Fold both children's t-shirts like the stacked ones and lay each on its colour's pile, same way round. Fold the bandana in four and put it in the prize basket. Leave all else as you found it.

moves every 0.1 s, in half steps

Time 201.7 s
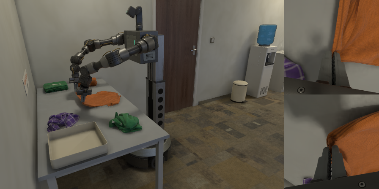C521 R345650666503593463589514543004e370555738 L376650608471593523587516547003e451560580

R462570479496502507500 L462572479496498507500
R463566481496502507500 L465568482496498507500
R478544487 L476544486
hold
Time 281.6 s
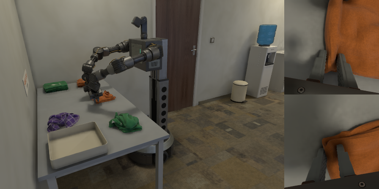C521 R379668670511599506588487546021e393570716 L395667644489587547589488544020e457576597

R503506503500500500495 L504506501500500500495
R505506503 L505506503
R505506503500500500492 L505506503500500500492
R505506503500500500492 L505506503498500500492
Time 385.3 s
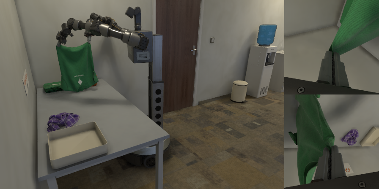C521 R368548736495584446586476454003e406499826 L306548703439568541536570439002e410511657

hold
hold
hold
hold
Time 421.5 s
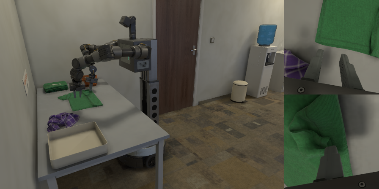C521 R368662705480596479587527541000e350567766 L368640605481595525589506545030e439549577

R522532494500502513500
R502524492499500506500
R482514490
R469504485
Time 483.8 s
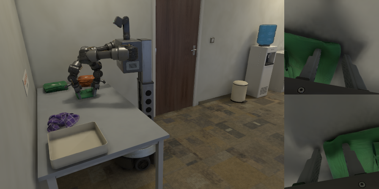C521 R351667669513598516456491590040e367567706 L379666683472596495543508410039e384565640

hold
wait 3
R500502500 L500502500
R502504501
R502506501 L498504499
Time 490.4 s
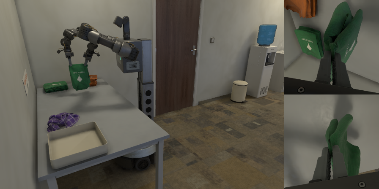C521 R331595693507599493474509596006e359515751 L362595702451583527516539409006e394519625

R482496505497526510500 L484496476490522514500
R484496506497526510500 L488496478490520514500
R484494506497526510500 L488496478490520514500
R484494506495526509500 L488494478490520514500
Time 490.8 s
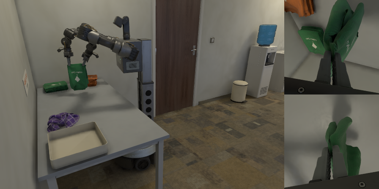C521 R328594694501600491489509599006e359516755 L359594698448580528501534406006e394519620

R484496506496526507500 L486494477490520514500
R482496505494526507500 L486494477490520514500
R484496506494526507500 L486496477489520516500
R486496504495528509500 L486496477487520515500
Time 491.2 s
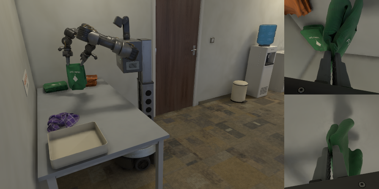C521 R325593695494599488506513599006e358517759 L356593693445578530485527405005e395520614

R489498507495528509500 L485498479487520515500
R491498508495528511500 L483498478485520514500
R491500508493528510500 L482500476485520516500
R492500506493528508500 L482500478485520516500
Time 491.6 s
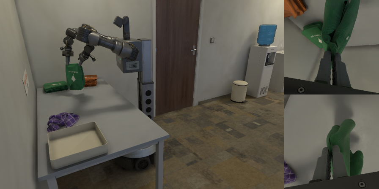C521 R323593697485598486523517596006e358517763 L353593689441575531470516406005e396522609

R491500508491528508500 L482500478485520514500
R494500507491528508500 L483500478485520514500
R492500506491528510500 L483498478483518516500
R491500508491526510500 L483498478483520516500
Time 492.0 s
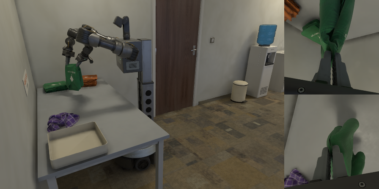C521 R321593698476596484542525587006e357519766 L349593684437571532456501410005e397524604

R493500508491526508500e502498513 L482498478483520516500
R496498507489528507500 L482500478483518514500
R501498504489528507500 L482500482483518514500e506500485
R503500505489528507500 L482498484481518513500e506500487
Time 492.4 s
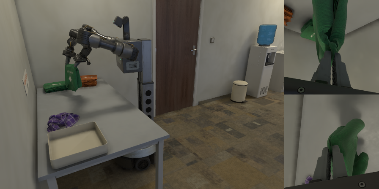C521 R320593699468593483554532578006e357519769 L346593681435569532446487417005e398525600

R502500507490526505500 L479498485481520513500e506502485
R502500507488526505500 L479500485481520513500e505506485
R502500507488526505500 L480498484482518511500e505506485
R505500506488528507500 L480500482481518513500e504508487
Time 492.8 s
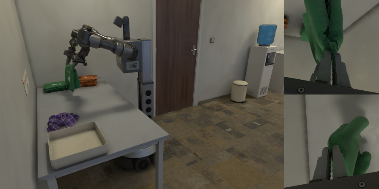C521 R320593700462591482565540565006e357519771 L341593678433567532438472427005e399526598

R503500505488528507500 L482500484481518513500e504508487
R503498505486526506500e505492506 L482500484480518513500
R503500505486524504500e509482505 L483498487482518511500
R503500505491516503500 L488498490488512507500
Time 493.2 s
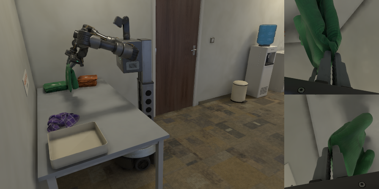C521 R321593702454587482574549546006e358518772 L337593675431565532432456441005e400527596

hold
L501500498499500502500
L500500500
hold
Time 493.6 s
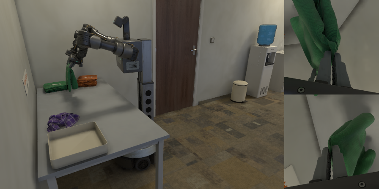C521 R321593702453586482575550543006e358517772 L336593674430564532432454443005e400527595

hold
hold
hold
R502498501 L504498499
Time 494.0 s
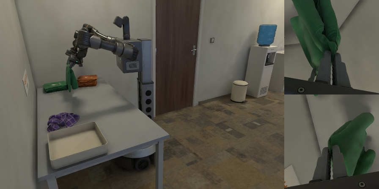C521 R321593702453586482575550543006e358517772 L336593674430564532432454443005e400527595

hold
hold
hold
hold
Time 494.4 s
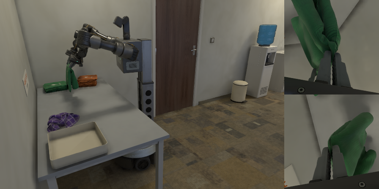C521 R321593702453586482575550543006e359517772 L337593674430564532432454443005e400527595

hold
hold
hold
hold
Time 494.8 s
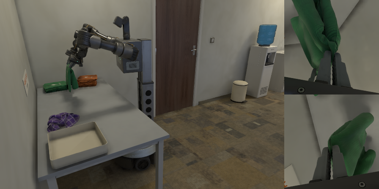C521 R321593702453586482575550543006e359517772 L337593674430564532432454443005e400527595

hold
hold
B505500500
B518500500
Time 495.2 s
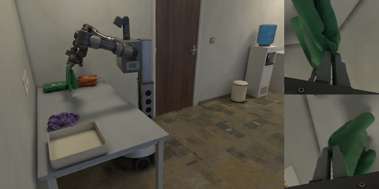C521 R321593702453586482575550543006e358517772 L336593674430564532432454443005e400527595

R498500499 B534500500
B546500499
B550500499
B544500499
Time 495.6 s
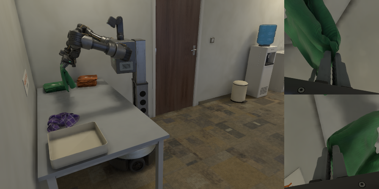C521 R304593697453587482575550543006e342517768 L320593669431565532432454443005e384527590

B530500500
B513500498
B502500489
L521490506 B499500472
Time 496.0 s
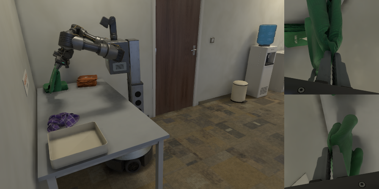C521 R296594696454587483576549542006e335516767 L310594668431565533431455444005e375526589

R514492510 L514494508 B499500454
L496500507 B499500441
B500500435
R487510502 B501500438
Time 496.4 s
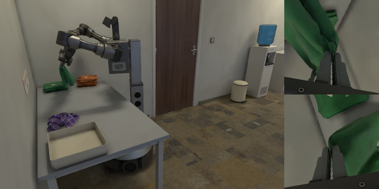C521 R300592717451586489580550532006e348517785 L311592688435564541425454454005e359527603

B501500445
B500500459
R508494496 L508494496 B499500477
L500500494
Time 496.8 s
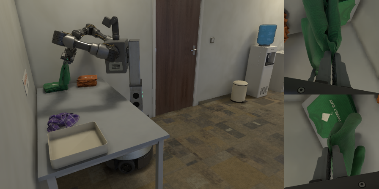C521 R304592741450586496584550520006e359517797 L311592710442564550418454465005e348527615

R494502492
hold
hold
hold
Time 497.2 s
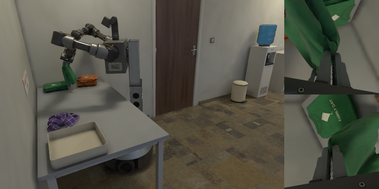C521 R303593739450587496584550520006e359517797 L310593708442564550418454465005e348527615

hold
hold
hold
hold
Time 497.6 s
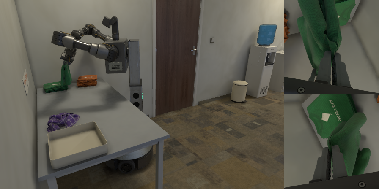C521 R303593740450586496584550520006e359517797 L310593709442564550418454465005e348527615

hold
hold
hold
hold
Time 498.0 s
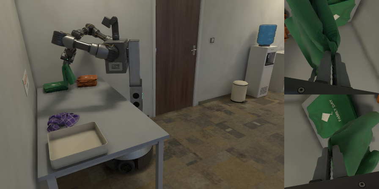C521 R303593740450586496584550520006e359517797 L310593709442564550418454465005e348527615

hold
hold
hold
hold
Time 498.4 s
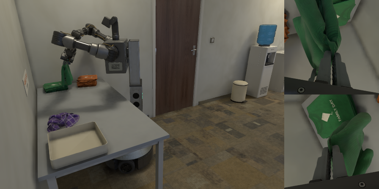C521 R303593740450586496584550520006e359517797 L310593709442564550418454465005e348527615

hold
hold
hold
hold
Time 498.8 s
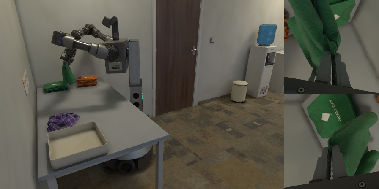C521 R303593740450586496584550520006e359517797 L310593709442564550418454465005e348527615

hold
hold
hold
hold
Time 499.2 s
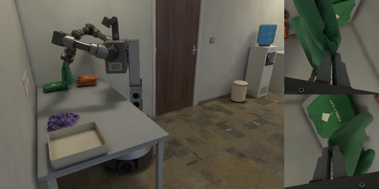C521 R303593740450586496584550520006e359517797 L310593709442564550418454465005e348527615

hold
hold
hold
hold
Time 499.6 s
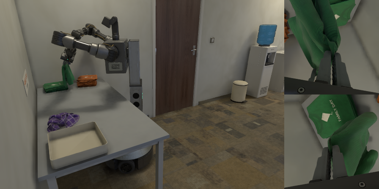C521 R303593740450586496584550520006e359517797 L310593709442564550418454465005e348527615

hold
hold
hold
hold
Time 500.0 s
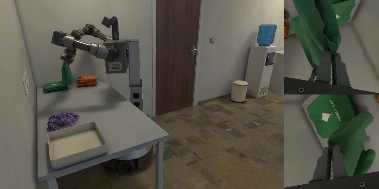C521 R303593740450586496584550520006e359517797 L310593709442564550418454465005e348527615

hold
hold
hold
hold
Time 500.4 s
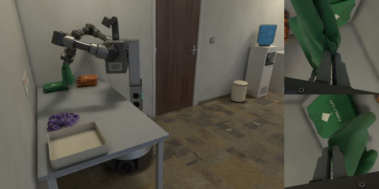C521 R303593740450586496584550520006e359517797 L310593709442564550418454465005e348527615

hold
hold
hold
hold
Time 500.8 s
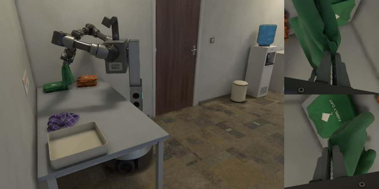C521 R303593740450586496584550520006e359517797 L310593709442564550418454465005e348527615

hold
hold
hold
R472498502500496504500 L478498502496494502500
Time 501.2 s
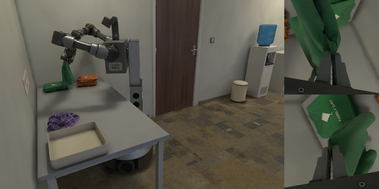C521 R303593740450586496584550520006e359517797 L310593709442564550418454465005e348527615

R446496502498494506500 L454496504492490502500
R426496504498492508500 L438494506488486502500
R424496506498490510500 L436496506488486502500
R426494504498490510500 L438494504488484504500
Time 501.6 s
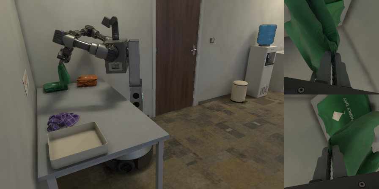C521 R289592740446584492580554525006e357521797 L298592710437567540422450461005e348526622

R430492504498492510500 L440492502488484506500
R430492502498492510500e492514494 L440492502488484506500
R428494504500492512500e492512492 L438494504488486506500
R428494504500490512500 L438494504490486506500
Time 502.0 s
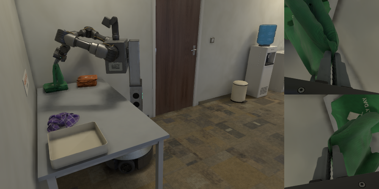C521 R275591741441580488575559529006e355524796 L286591711432567528428444458005e347525633

R428496504500492510500 L438494506490486506500
R426498504498492510500 L436496506492486506500
R426500504498494512500 L436500506492488508500
R426502506498494512500 L434502506494488510500
